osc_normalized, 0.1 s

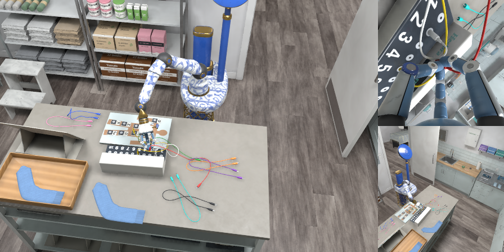R 662 -247 122, 69 29 -66, 61 24 75, 0, tips 0 -3 141, 10 0 144, -9 3 144. Base. Camera 1872 105 1796, -64 -6 -76, -11 99 1

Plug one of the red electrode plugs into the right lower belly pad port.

[-0.001, -0.004, -0.061, 0.000, 0.000, 0.000, 0.77, 0.000, 0.000, 0.000, 0.000, 0.000, 0.000, 0.000, 0.000, 0.000, 0.000, 0.000, 0.000]
